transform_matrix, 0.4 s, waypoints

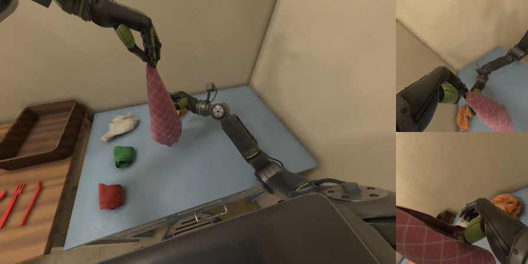R 537 0 1010, -1 99 -12, 100 1 0, 35, tips 14 22 124, 21 72 126, 4 72 125, -12 73 122, -28 75 109. L 477 3 1203, 3 -21 -98, -18 96 -21, 0, tips 10 -46 123, 21 -47 125, 4 -53 127, -12 -47 122, -28 -48 109. Base. Head -15 52. Camera 96 -19 1373, 59 -16 -79, -26 -97 0
right matrix: 0.001 1.000 -0.011 0.537 0.125 0.011 0.992 0.000 0.992 -0.002 -0.125 1.010; gripper: 0.035; thumb: 0.014 0.022 0.124; index: 0.021 0.072 0.126; middle: 0.004 0.072 0.125; ring: -0.012 0.073 0.122; little: -0.028 0.075 0.109
left matrix: -0.984 -0.175 0.033 0.477 -0.179 0.962 -0.205 0.003 0.004 -0.208 -0.978 1.203; gripper: 0.000; thumb: 0.010 -0.046 0.123; index: 0.021 -0.047 0.125; middle: 0.004 -0.053 0.127; ring: -0.012 -0.047 0.122; little: -0.028 -0.048 0.109
base: 0.000 0.000 0.000
head: -0.263 0.909

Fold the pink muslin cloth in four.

right matrix: 0.001 1.000 -0.011 0.533 0.125 0.011 0.992 0.001 0.992 -0.002 -0.125 1.010; gripper: 0.023; thumb: 0.015 0.027 0.124; index: 0.021 0.065 0.126; middle: 0.004 0.067 0.125; ring: -0.012 0.067 0.122; little: -0.028 0.069 0.109
left matrix: -0.984 -0.177 0.034 0.477 -0.180 0.962 -0.205 0.003 0.004 -0.208 -0.978 1.204; thumb: 0.021 -0.084 0.098; index: 0.017 -0.023 0.110; middle: 0.005 -0.035 0.117; ring: -0.013 -0.047 0.122
base: 0.000 0.001 0.001
head: -0.265 0.909
